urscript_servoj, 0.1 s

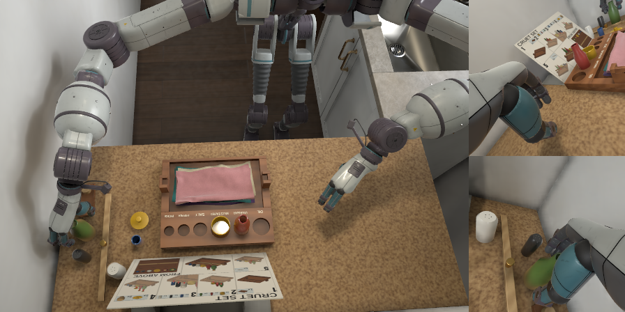R joints 83 71 -47 78 56 -67 38, 782 -723 93, 1 1 -100, 84 -55 0, 78, tips 22 9 153, 30 107 154, 6 107 154. L joints 133 50 -113 121 48 -33 57, 710 40 132, 23 -19 -95, -72 62 -30, 40, tips 21 -28 153, 30 -88 155, 6 -88 154. Torso joints 437. Base. Camera 1051 -296 1214, -41 4 -91, 2 100 3
servoj([1.4503, 1.2468, -0.8126, 1.3635, 0.9752, -1.1778, 0.6659]) # right
rq_move(88) # right
set_thumb([0.022, 0.009, 0.153]) # right
set_index([0.030, 0.107, 0.154]) # right
set_middle([0.006, 0.107, 0.154]) # right
servoj([2.3249, 0.8700, -1.9721, 2.1070, 0.8452, -0.5737, 0.9901]) # left
rq_move(170) # left
set_thumb([0.021, -0.028, 0.153]) # left
set_index([0.030, -0.088, 0.155]) # left
set_middle([0.006, -0.088, 0.154]) # left
set_torso([0.437])
set_base([0.000, 0.000, 0.0000])

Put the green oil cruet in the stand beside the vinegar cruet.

servoj([1.4332, 1.2491, -0.8134, 1.3669, 0.9729, -1.1619, 0.6746]) # right
set_middle([0.005, 0.108, 0.154]) # right
set_index([0.030, -0.087, 0.155]) # left
set_base([0.000, 0.000, 0.0002])
